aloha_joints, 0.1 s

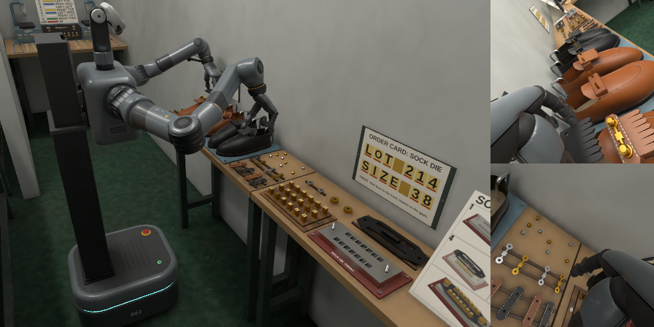R joints 35 82 -15 119 76 -104 46, 497 -363 953, -37 -11 -92, 92 -20 -34, 71, tips 17 -13 122, 29 105 123, 6 44 75, -13 41 67. L joints 43 57 -13 87 96 -94 -49, 600 297 898, 1 -1 -100, -22 98 -1, 33, tips 17 -12 123, 26 -78 125, 6 -45 63, -14 -43 56. Torso joints 508. Base. Camera -139 -1425 1485, 42 77 -48, 88 -47 3
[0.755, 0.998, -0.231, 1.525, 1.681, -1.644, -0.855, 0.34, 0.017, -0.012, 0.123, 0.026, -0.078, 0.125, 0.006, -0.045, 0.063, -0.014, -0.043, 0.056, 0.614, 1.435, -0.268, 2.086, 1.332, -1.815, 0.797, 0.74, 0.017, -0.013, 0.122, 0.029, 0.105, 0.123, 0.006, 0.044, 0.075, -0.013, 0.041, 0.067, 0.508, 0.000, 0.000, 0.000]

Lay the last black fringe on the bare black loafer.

[0.811, 0.923, -0.294, 1.560, 1.626, -1.602, -0.763, 0.18, 0.020, -0.033, 0.120, 0.024, -0.057, 0.121, 0.006, -0.045, 0.063, -0.013, -0.043, 0.056, 0.613, 1.436, -0.266, 2.085, 1.333, -1.814, 0.797, 0.74, 0.017, -0.013, 0.122, 0.029, 0.106, 0.124, 0.006, 0.044, 0.076, -0.013, 0.040, 0.067, 0.508, 0.000, 0.000, 0.000]
